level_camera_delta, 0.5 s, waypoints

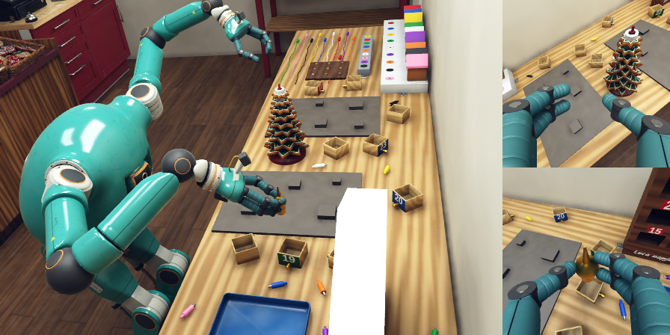R -38 674 862, 81 58 11, 12 1 -99, 21, tips 0 -20 145, 12 17 147, -12 19 147. L -49 584 1529, 61 63 -48, -74 23 -64, 39, tips 0 29 146, 12 -27 146, -12 -28 147. Base. Camera 866, -8 56 83, 99 14 0

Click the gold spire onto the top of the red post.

R512443689500479501485t500518493i500487495m500485495 L500500500500500500501t500500500i500500500m500499500 B500500500
